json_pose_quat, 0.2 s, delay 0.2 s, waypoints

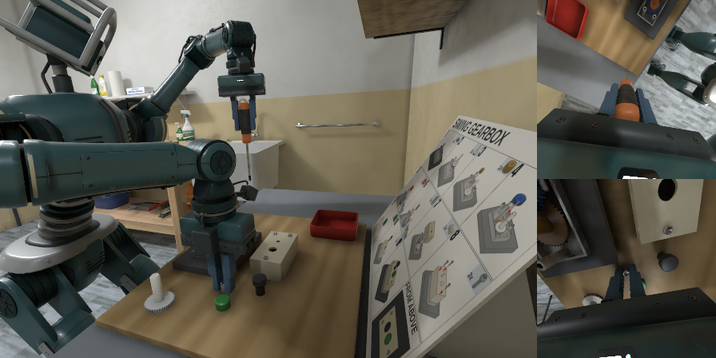R 475 -212 876, 0 -1 -100, 99 -17 0, 11. L 442 101 1109, 0 -2 -100, -99 -13 0, 29. Base. Camera 641 -580 1159, -20 94 -26, 98 20 -6
{"right": {"position": [0.475, -0.212, 0.876], "rotation": [0.003, 0.764, 0.646, -0.002], "gripper": 0.011}, "left": {"position": [0.442, 0.101, 1.109], "rotation": [0.008, 0.752, -0.659, 0.007], "gripper": 0.029}, "base": [0.000, 0.000, 0.000]}

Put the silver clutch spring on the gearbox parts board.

{"right": {"position": [0.474, -0.212, 0.874], "rotation": [-0.006, 0.764, 0.645, -0.002], "gripper": 0.036}, "left": {"gripper": 0.001}, "base": [0.000, 0.000, 0.001]}
